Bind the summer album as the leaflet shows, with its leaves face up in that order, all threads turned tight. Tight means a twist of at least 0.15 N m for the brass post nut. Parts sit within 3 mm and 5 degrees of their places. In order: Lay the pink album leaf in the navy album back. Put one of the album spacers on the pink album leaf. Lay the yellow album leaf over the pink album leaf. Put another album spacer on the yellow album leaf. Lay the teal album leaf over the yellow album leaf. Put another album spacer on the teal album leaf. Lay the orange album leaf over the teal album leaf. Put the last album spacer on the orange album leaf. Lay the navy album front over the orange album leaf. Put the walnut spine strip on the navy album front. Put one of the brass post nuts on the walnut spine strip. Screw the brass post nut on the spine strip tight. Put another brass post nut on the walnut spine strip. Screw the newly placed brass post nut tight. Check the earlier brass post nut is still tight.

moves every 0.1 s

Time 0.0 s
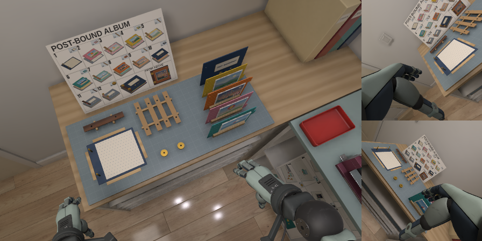C568 R544654267500600499449501586081t513490603i518589604m503590605r489590602e519589202 L436675250500600500552500414081t513510603i518411604m503411605r489410602e427602168

R500499498 L500499498
B502498500
B506492498
L500500500 B511484496
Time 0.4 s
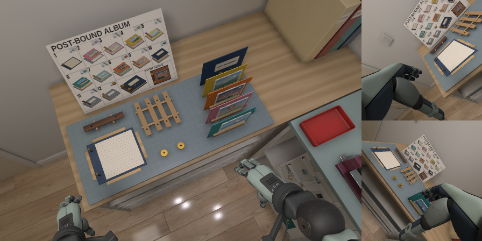C568 R545653268500600500449500586081t513490603i518589604m503590605r489590602e520589203 L437675252500600501551501414081t513510603i518411604m503411605r489410602e428602170

B517477495
B523470494
B527463492
B531457491
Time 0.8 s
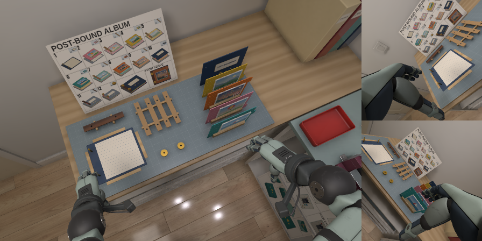C568 R555653285500600499451501587081t513490603i518589604m503590605r489590602e527589218 L446676270500600500549500413081t513510603i518411604m503411605r489410602e435602187

B534453490
B536450489
B538447489
B539446489
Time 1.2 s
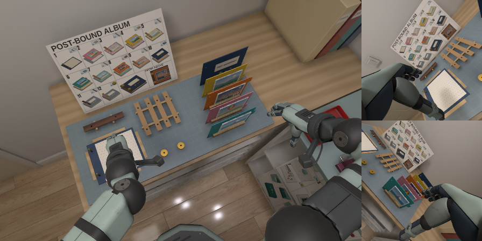C568 R571654308500600499454501589081t513490603i518589604m503590605r489590602e541589242 L463675298500600500546500411081t513510603i518411604m503411605r489410602e448602213

B540446488
B539447488
R499499498 L499499498 B537449489
B535452490
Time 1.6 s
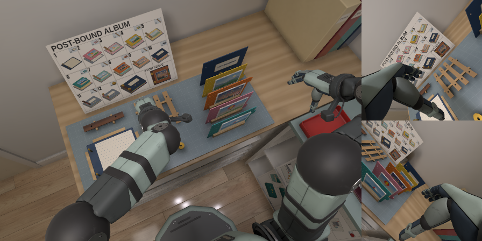C568 R587654330500600499457501590081t513490603i518589604m503590605r489590602e556589267 L478676323500600500544500410081t513510603i518411604m503411605r489410602e462602242

B532456491
B528461492
B524467493
B519475494
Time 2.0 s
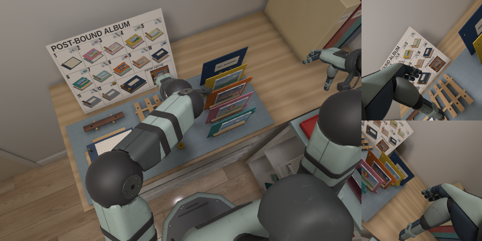C568 R602654349500600499459501591081t513490603i518589604m503590605r489590602e568589285 L493676345500600500541500409081t513510603i518411604m503411605r489410602e473601262

B514482496
B508489498
hold
hold
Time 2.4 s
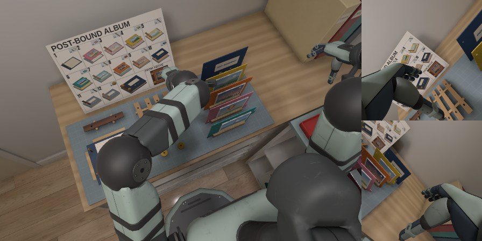C568 R605654353500600499460501592081t513490603i518589604m503590605r489590602e572589290 L496675349500600500541500409081t513510603i518411604m503411605r489410602e477601269

hold
hold
hold
hold
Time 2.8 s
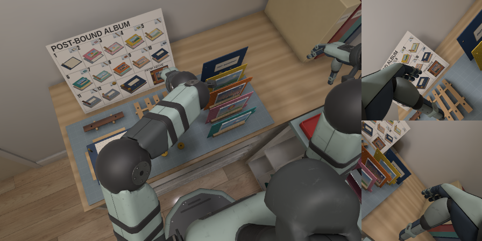C568 R605654353500600499460501592081t513490603i518589604m503590605r489590602e572589291 L496675349500600500541500409081t513510603i518411604m503411605r489410602e477602269

hold
hold
hold
hold
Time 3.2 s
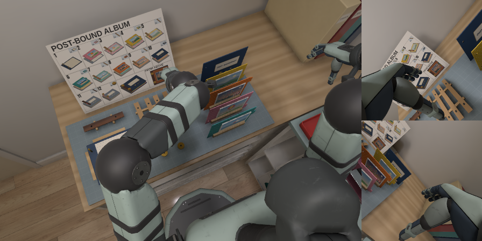C568 R605654352500600499460501592081t513490603i518589604m503590605r489590602e572589291 L495675349500600500541500409081t513510603i518411604m503411605r489410602e477602269

hold
Lr500503501
Li501500500m501500500r500520500
Li502500500r501549484
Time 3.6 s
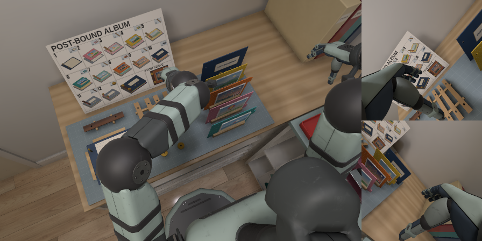C568 R605654353500600499460501592081t513490603i518589604m503590605r489590602e572589291 L496675349500600500541500409081t513510603i518411604m504411605r489422603e477602269

Lm502500500r502551463
Lr502534457
hold
hold
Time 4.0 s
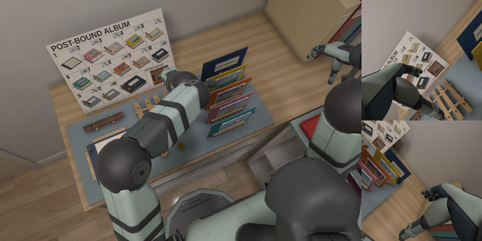C568 R605654352500600499460501592081t513490603i518589604m503590605r489590602e572589291 L496675349500600500541500409081t513511603i520411604m505411605r491467560e477602269

Lr500500495
R499500499500500501500t500502501i500498501m500498500r500498500 L498500498t500498501i500505501m500502500r500499496
R497501499499500503500t500506501i500494501m500494500r500494500 L493500495500501500500t500494501i500509501m500506500
R495502499498500506500t500509501i500491501m500491500r500491500 L486500493500503500500t500491501i500511501m500509500
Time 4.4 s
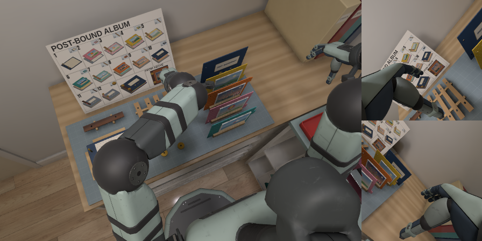C568 R604654353496600498460501592080t513494604i518585605m503586605r490586602e573589291 L494676348500600500539500408078t513507604i520418605m505414605r491466556e476601268

R493505500496500510500t500510500i500490500m500489500r500490500e521498500 L480502492500508500500t500490501i500511500m500511500
R490507501494499514500t500510500i500490500m500489500r500489500e530497500 L479505492500514500500t500489500i500510500m500511500
R489508501494499516500t500511500i500490500m500489500r500489500e531500505 L481507494501519499500t500489500i500511500m500511500
R489509501494500516500t500511500i500489500m500489500r500489500e529504509 L483509496500523499500t500489500i500511500m500511500
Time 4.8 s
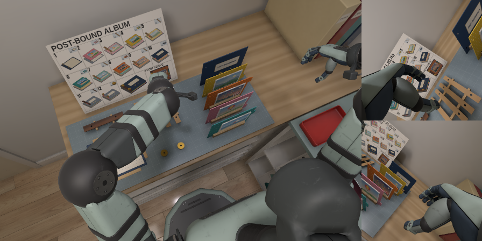C568 R600657353478597490459500591057t513504604i518573605m503574605r490574602e584588292 L486678346500600501521501402055t513496605i520429606m505426605r491466555e463602264

R488510502493500516500t500512500i500489500m500489500r500489500e530506509 L483510497500525500500t500489500i500511500m500511500
R488510502493500517500t500511500i500489500m500489500r500489500e534507506 L484509497500526500500t500489500i500505500m500511500
R488510501494500517500t500510500i500489500m500488500r500489500e536508505 L484509496500526499500t500491500i500505500m500505500
R489510501494499517500t500510500i500495500m500495500r500495500 L484509496501525499500t500497500m500505500
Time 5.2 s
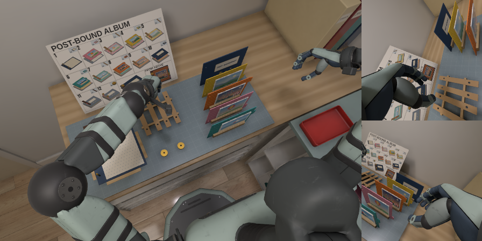C568 R593662354452585479459500591028t513519605i518558606m503559605r490559602e599591295 L478683344500600500478500403031t513482605i520440606m505439605r491466555e449607260

R488510501494499517500t500503500i500494500m500495500r500495500 L484509497501525500500t500497500
R488511502493500517500t500503500m500496500r500496500 L484510497500526500500t500497499i500503499m500503499
R488511502493500516500i500498500m500499500 L484510497500526499500t500500499i500501500m500501500
R488511502494500516500t500507498i500496499m500498499e530520508 L485510497500525499500t500499500i500499500
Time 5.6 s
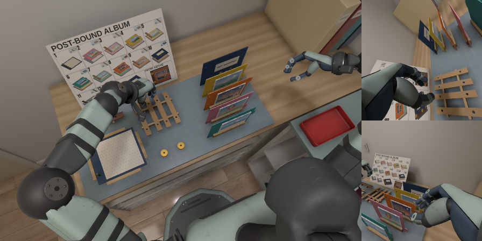C568 R587667355433567470459499591020t513523605i518555606m503555605r490555602e611598300 L471688344501600501442501419026t513480604i520442605m505441605r491466555e441613259

R488510501494500517500t500501500i500499500m500499500e533523506 L484509497500525500500i500499500
R488510501493499517500t500502500i500498500e529526509 L485509496500525500500
R488511501493499516500t501506499i500496499m500497500 L486510496501524500500
R487512501494500516500t500500501i500501500m500499500 L486512497501522500500
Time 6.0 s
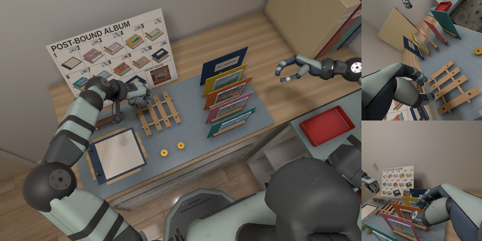C568 R581671356418544463458498591012t513528604i518551605m503553605r490555602e624609304 L465692342501600501416501446026t513480605i520442605m505441605r491466555e439619262

R486512501494500517500t500498500 L488515498500517500500
R487512501494500516500m500501500 L492516498500511499500
R490515501494500514500t500498500 L497513498500506500500
R493520501495500511500e521538506 L499509498
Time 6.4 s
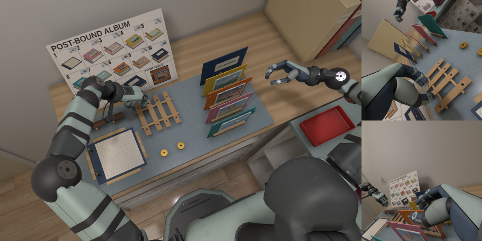C568 R576678357411521460458498591017t513524604i518554605m503554605r490555602e632623309 L462699342501600501409501459026t513480605i520442605m505441605r491466555e439624267

R498527500497500507500e521539502 L500504498500500500500
R501529500499500503500
R501523500500500501500
R500514499
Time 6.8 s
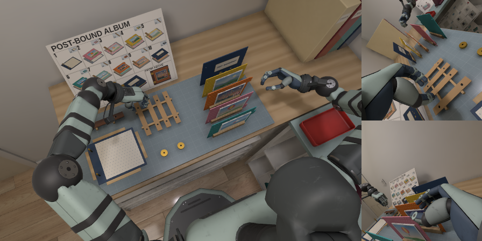C568 R576689358410515459458497591017t513524604i518554605m503554605r490555602e639637310 L462699342501600500409501459026t513480605i520442605m505441605r491466555e439624267

R499506498
R499501498
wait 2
R500499499
hold
L499499498
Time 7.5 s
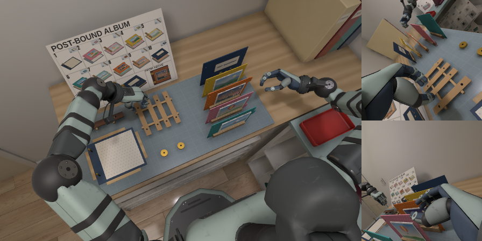C568 R576690358410516459459497591017t513524604i518554605m503554605r490555602e639639310 L462699342501600500409501459026t513480605i520442605m505441605r491466555e439624267

hold
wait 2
R500501498 L500502498
R500508498e500510500 L500509498e500512501
R499517498e500519500 L499517499e500521501
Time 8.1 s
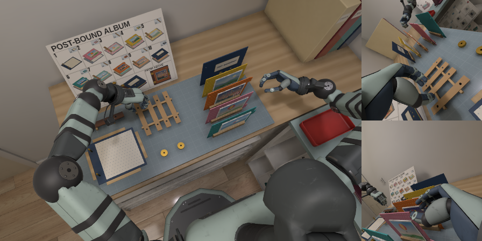C568 R576693358410516459459497591017t513524604i518554605m503554605r490555602e639641310 L462703342501600500409501459026t513480605i520442605m505441605r491466555e439626267

R499522499e501525500 L499523499e500525502
R499524499e501526501 L500524499e500524503
R500523498e500524501 L500522498e500523502
R500520498e500522500 L500520498e501522502
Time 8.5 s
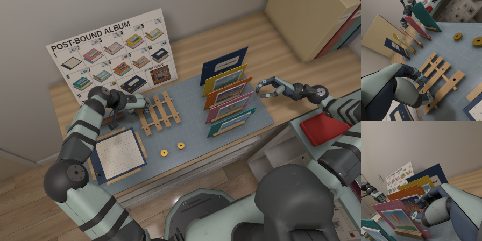C568 R576704358410516459459497591017t513524604i518554605m503554605r490555602e639651311 L462713342501600500409501459026t513480605i520442605m505441605r491466555e439636267

R500519498e500521500 L499520498e501522502
R499518498e500521501 L499519499e501522502
R499514499e499518500 L500515499e501520501
R500507499e499510500 L500507499e501513500
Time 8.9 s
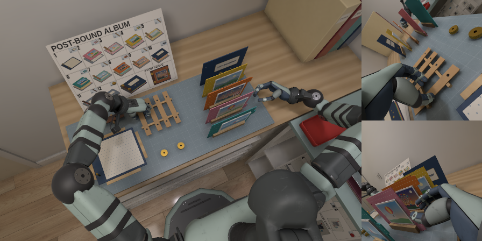C568 R576711358410516459459497591017t513524604i518554605m503554605r490555602e639660310 L462721342501600500409501459026t513480605i520442605m505441605r491466555e439645267

hold
hold
hold
hold
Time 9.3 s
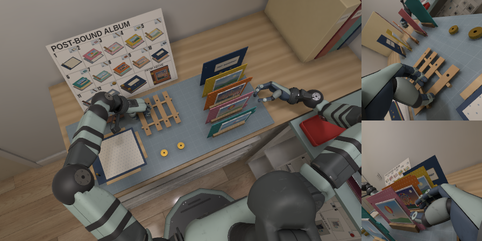C568 R576711358410516459459497591017t513524604i518554605m503554605r490555602e639660310 L462721342501600501409501459026t513480605i520442605m505441605r491466555e439646267

R494501498 L500504499
R489502496 L500507499
R484503494 L499510499
R480503492499500500500 L499511500
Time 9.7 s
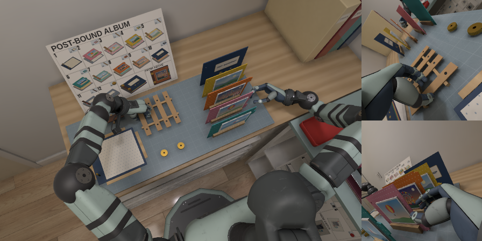C568 R571713356410515459459497591017t513524604i518554605m503554605r490555602e638660312 L462724342501600500409501459026t513480605i520442605m505441605r491466555e439647267

R479503491 L499510499
R480502491 L500508498
R484502492 L500505498501500500500
R489501493 L500503499
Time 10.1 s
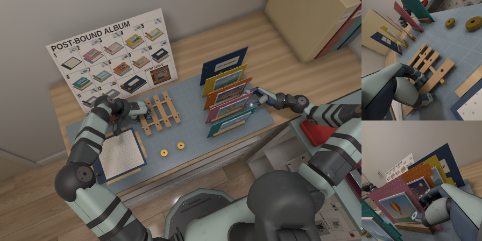C568 R563714353410515459459498591017t513524604i518554605m503554605r490555602e635658314 L462727342501600501409501459026t513480605i520442605m505441605r491466555e438649268

R494500496
R498499498
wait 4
R500499498
R500498497
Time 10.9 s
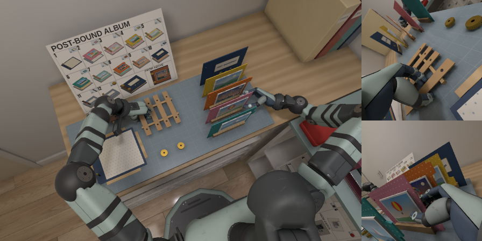C568 R563714353410515459459498591017t513524604i518554605m503554605r490555602e634658314 L462728342501600501409501459026t513480605i520442605m505441605r491466555e438650268

R499498498
hold
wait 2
R500499498
hold
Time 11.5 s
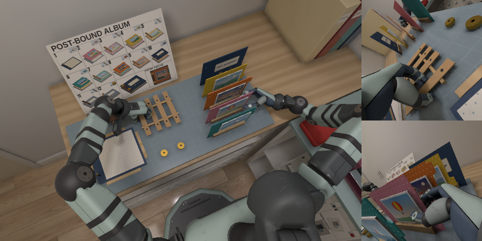C568 R563714353410515459459498591017t513524604i518554605m503554605r490555602e634657314 L462728342501600501409501459026t513480605i520442605m505441605r491466555e438650268

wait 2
Rt500503500i500496500m500497500r500496500 Lt500496500i500502500m500504500
Rt500505500i500495500m500495500r500495500 Lt500495500i500504500m500505500
Ri500495500r500495500 Lt500495500m500505500
Rt500504500i500494500m500495500r500494500 Lt500499500i500502500m500501500
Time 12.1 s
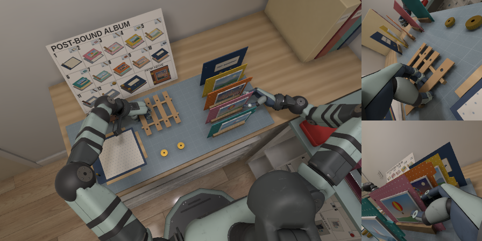C568 R563714353410515459459498591010t513528604i518550605m503550605r490550602e634657314 L462728342501600501409501459019t513476605i520445605m505445605r491466555e438650268

Rt500504500i500495500m500495500r500495500 Lt500496499m500502499
Rt500504500i500494500m500495500r500494500 Lt500493498i500502499m500503498r500500497
Rt500504500i500499500m500499500r500499499
Rt500502499i500497499m500499499r500498499 Li500503499m500504499
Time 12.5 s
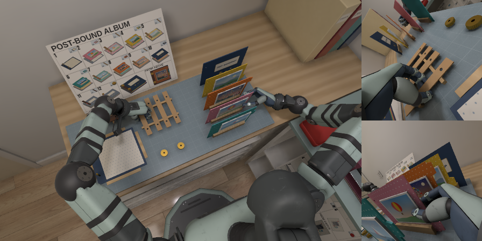C568 R563714353410515459459498591003t513531605i518546606m503546606r489546603e634657314 L462728342501600501409501459017t513475604i520445605m505446605r491466553e438650268

Rt501509497i499494497m500497498r500497499 Lr500500498
Rt501514494i499490495m500495497r501497499 Lr500500498
Rt502516493i499489495m500494497r501496499 Lr500500498
hold
Lr500499498
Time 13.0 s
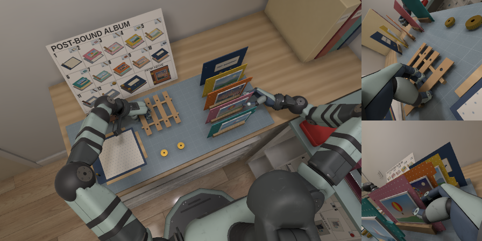C568 R562714353410515459459498591000t513533604i517545605m503546605r490546603e634657314 L462728342501600501409501459016t513475604i520445605m506446605r491465550e438649268

Rt501515494r500496498
Rm501495498
Ri500492497r500502500
Rr501503501
Rr501504501
hold
Rr500499500
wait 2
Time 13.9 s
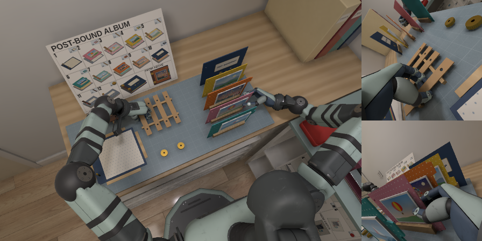C568 R562714353410515459459498591000t513533604i518546605m503546605r490548603e634657314 L462728342501600501409501459016t513475604i520445605m506446605r491465549e438649268

hold
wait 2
R500495499 L499498498
R500491498 L499495498
R500484498 L499489498
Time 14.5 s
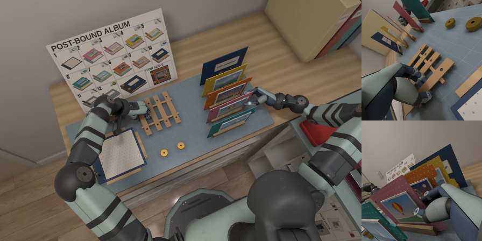C568 R563711353410515459459498591000t513533604i518546605m503546605r490548603e634656314 L462726342501600501409501459013t513473604i520446604m505448605r491465549e438649268

R500478498 L500483499
R500470498 L500476499t500497499i500501500r500500499
R499462498 L499472498m500501500
R499455498 L495471494t500505502i500499501m500497501r500501507
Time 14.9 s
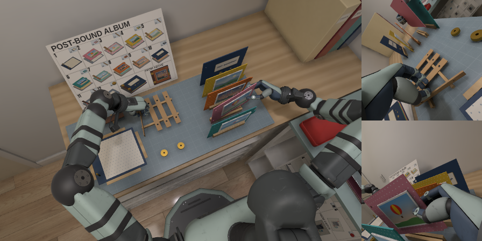C568 R563697353410515459459498591000t513533604i518546606m503546605r490548603e632646310 L462716342501600501409501459008t513469603i520448604m505450604r491465548e439644266

R499451498e488467484 L490474489m500497501r500500506
R499449497e484466485 L481480482r500501505
R497450497e486470482 L472487475r500500502
R490460495497500498500 L467491470
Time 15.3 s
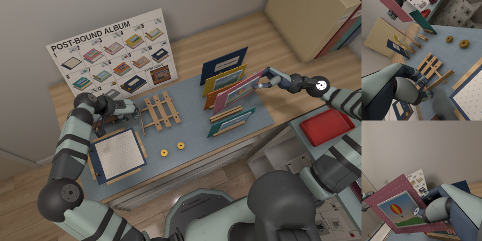C568 R562676352410516459459499591000t513533604i518546606m503546605r490548603e627631302 L452708333501600501409502459015t513474605i520447605m505447605r491466555e436639257

R487475494495500498500 L472494474499500501500
R492489496497500499500 L486497486
hold
hold
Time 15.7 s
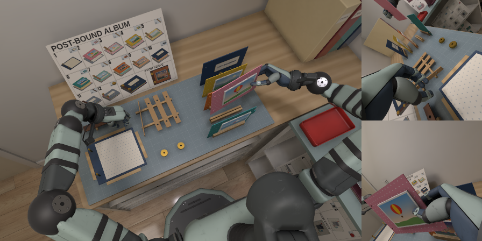C568 R559671351410516459459503591000t513533604i518546606m503546605r490548603e624626298 L447707328500600501409501459015t513474605i520447605m505447605r491466555e434637252

R501500499 L506502504500502500500t500502500i500498500m500498500
L512506509500505500500t500506500i500495500m500495500
L519510516500508500500m500495500
R500499499 L524514521500509500500
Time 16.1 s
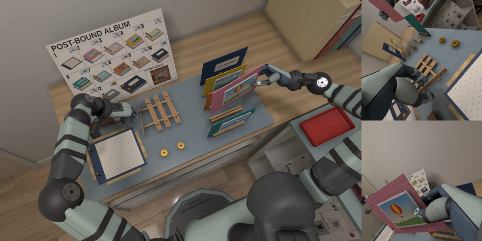C568 R559671351410516459459503591000t513533604i518546606m503546605r490548603e624626298 L453711334500600500406500467024t513479605i520442605m505442605r491466555e436639258

L525516522500509500500
L523516519500509500500
L516517512500506500500
L508517505
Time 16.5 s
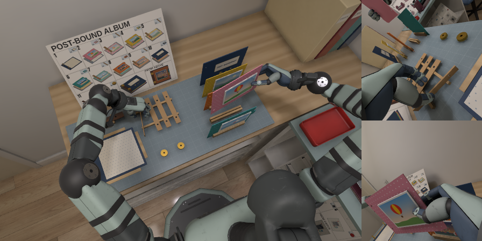C568 R559671351410516459459503591000t513533604i518546606m503546605r490548603e624626298 L461718342500600499403500477026t513480605i520442605m505442605r491466555e442646270

L504515501501501500500
L504511499
L505507499
L506503500
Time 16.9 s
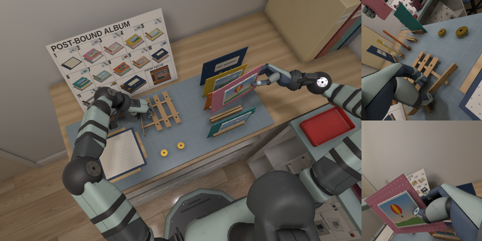C568 R559671351410516459459503591000t513533604i518546606m503546605r490548603e624626298 L464723342500600500402500478026t513480605i520442605m505442605r491466555e443648272

L506500500
L505499500
L502498499
L500497498
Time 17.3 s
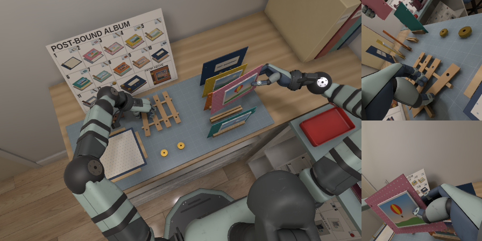C568 R559671351410516459459503591000t513533604i518546606m503546605r490548603e624626298 L465723343500600500402500478026t513480605i520442605m505442605r491466555e443648272

L498496498
L497496498
hold
hold
hold
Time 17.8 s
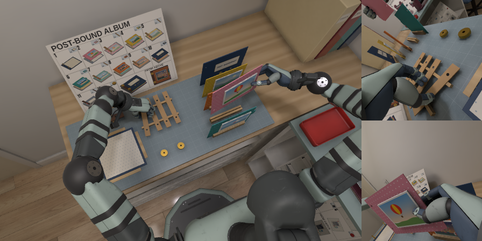C568 R559671351410516459459503591000t513533604i518546606m503546605r490548603e624626298 L465722342500600500402500478026t513480605i520442605m505442605r491466555e443648272

L499503499
L498506499501499500500
L498508499
L498509498
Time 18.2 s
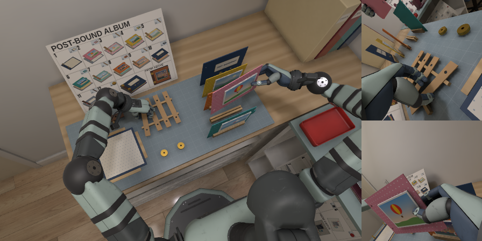C568 R559671351410516459459503591000t513533604i518546606m503546605r490548603e624626298 L464725343500600501403500477026t513480605i520442605m505442605r491466555e443649272

L497508498500500499500
L496506498
L496504498
L497502498
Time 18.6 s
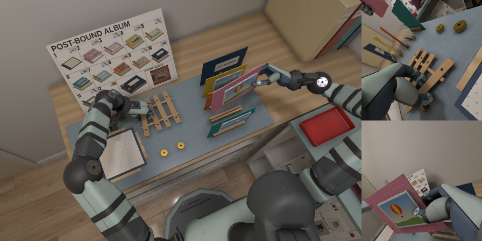C568 R559671351410516459459503591000t513533604i518546606m503546605r490548603e624626298 L463727342501600501403501477026t513480605i520442605m505442605r491466555e442651272

hold
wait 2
Lt500495500i500503500m500503500
Li500504500m500505500
Lt500495500i500504500
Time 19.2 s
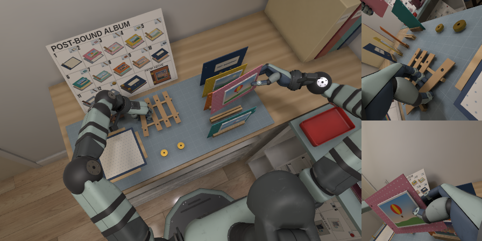C568 R559671351410516459459503591000t513533604i518546606m503546605r490548603e624626298 L463727342501600501403501477019t513476605i520444605m505445605r491466555e442651272

Lt500496499i500501500m500501500
Lt500492498i500502499m500502499r500500498
hold
Li500504499m500504498r500500498
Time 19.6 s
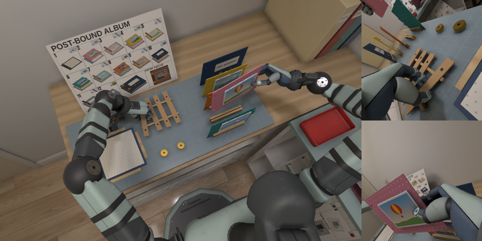C568 R559671351410516459459503591000t513533604i518546606m503546605r490548603e624626298 L463727342501600501403501477017t513474604i520445605m506445605r491466553e442651272

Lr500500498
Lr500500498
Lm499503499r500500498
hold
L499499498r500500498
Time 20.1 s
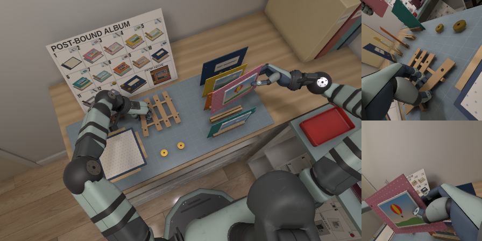C568 R559671351410516459459503591000t513533604i518546606m503546605r490548603e624626298 L463727342501600501403501477016t513474604i520445605m505445605r491466551e442651272

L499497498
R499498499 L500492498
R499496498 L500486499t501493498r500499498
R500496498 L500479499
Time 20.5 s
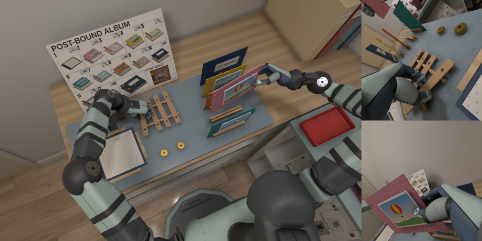C568 R559671351410516459459503591000t513533604i518546606m503546605r490548603e624625298 L463725342501600501403501477016t513474604i520445605m505445605r491466550e442649272

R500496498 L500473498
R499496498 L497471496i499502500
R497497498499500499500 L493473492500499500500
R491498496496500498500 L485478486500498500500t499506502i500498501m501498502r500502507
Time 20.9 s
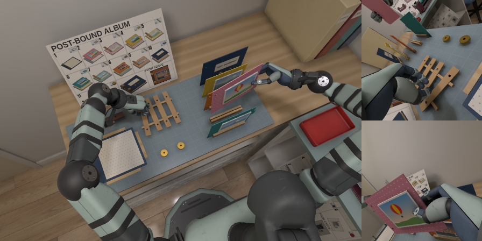C568 R559670351410516459459504591000t513533604i518546606m503546605r490548603e623625297 L461712341501600501403501476007t514468603i519448605m505448604r491465548e442643268

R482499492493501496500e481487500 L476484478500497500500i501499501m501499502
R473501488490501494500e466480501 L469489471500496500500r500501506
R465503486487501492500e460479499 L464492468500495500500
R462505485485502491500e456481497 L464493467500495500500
